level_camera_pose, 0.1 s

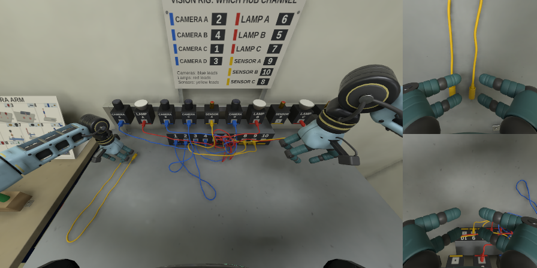R 289 339 220, -1 100 0, -100 -1 0, 25, tips 19 -21 109, 19 21 109, -19 21 109, -19 -20 109. L -379 546 350, 0 100 0, -98 0 20, 25, tips 19 21 109, 19 -20 109, -19 -20 109, -19 20 109. Base. Head 0 47. Camera 574, 0 73 68, 100 0 0
R572585305499600500400499500025t500500500i500500500m500500500r500500500 L405637338500600500402500520025t500500500i500500500m500500500r500500500 B500500500 E500500

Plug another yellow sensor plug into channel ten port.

Rt500499500i500501500r500499500 L405637338500600500403500523025
